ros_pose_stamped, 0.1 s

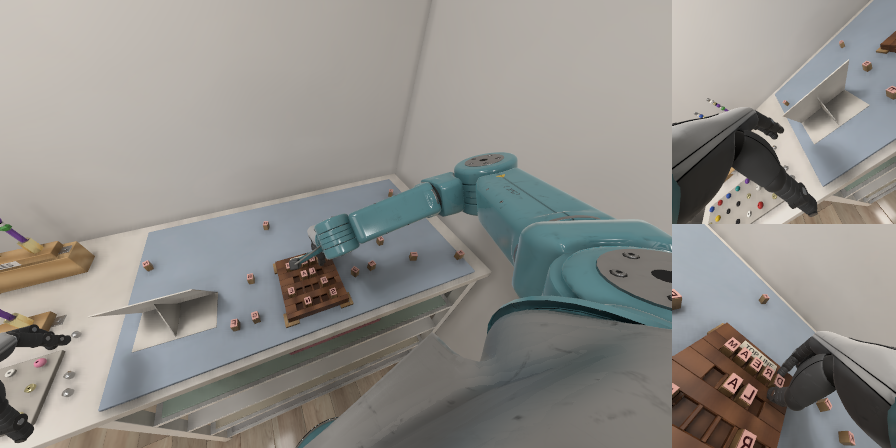R 464 -228 48, 3 -1 -100, 95 -30 3, 11, tips 16 28 125, 16 64 125, 7 45 63. L 427 256 161, 0 0 -100, -98 20 0, 96, tips 15 12 123, 21 -106 124, 4 -106 125. Base. Head -35 45. Camera 126 -47 552, 58 -41 -71, -57 -82 0
right_pose: {position: {x: 0.4636, y: -0.2279, z: 0.0480}, orientation: {x: 0.805, y: 0.592, z: 0.007, w: 0.012}}
right_gripper: {position: 0.0112}
right_thumb: {thumb_x: 0.0157, thumb_y: 0.0285, thumb_z: 0.1245}
right_index: {index_x: 0.0163, index_y: 0.0644, index_z: 0.1254}
right_middle: {middle_x: 0.0069, middle_y: 0.0449, middle_z: 0.0634}
left_pose: {position: {x: 0.4275, y: 0.2561, z: 0.1605}, orientation: {x: -0.632, y: 0.775, z: 0.002, w: 0.000}}
left_gripper: {position: 0.0960}
left_thumb: {thumb_x: 0.0151, thumb_y: 0.0120, thumb_z: 0.1231}
left_index: {index_x: 0.0212, index_y: -0.1057, index_z: 0.1242}
left_middle: {middle_x: 0.0041, middle_y: -0.1062, middle_z: 0.1253}
base: {forward: 0.0000, left: 0.0000, turn_left: 0.000}
head: {pan: -0.611, tilt: 0.785}

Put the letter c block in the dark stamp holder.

right_pose: {position: {x: 0.4635, y: -0.2279, z: 0.0482}, orientation: {x: 0.805, y: 0.592, z: 0.007, w: 0.012}}
right_gripper: {position: 0.0124}
right_thumb: {thumb_x: 0.0158, thumb_y: 0.0282, thumb_z: 0.1245}
right_index: {index_x: 0.0163, index_y: 0.0647, index_z: 0.1255}
right_middle: {middle_x: 0.0069, middle_y: 0.0440, middle_z: 0.0693}
base: {forward: 0.0001, left: 0.0002, turn_left: 0.000}
head: {pan: -0.609, tilt: 0.785}
